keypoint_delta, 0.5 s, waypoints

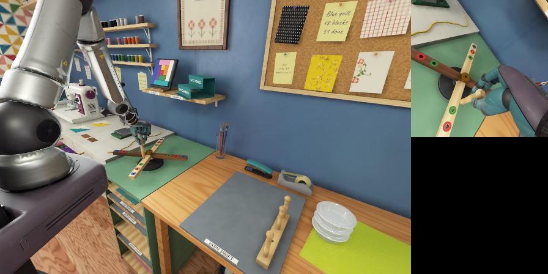R -303 386 807, 5 100 -1, 27 -1 96, 6, tips 16 36 124, 24 58 126, 7 56 125, -10 43 56, -22 42 51. Base. Camera 1328, 1 40 92, 100 -2 0

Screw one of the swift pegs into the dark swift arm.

R382498585508500509494500498t501511497i498493498m499495498r500500500l500500500 B500500500
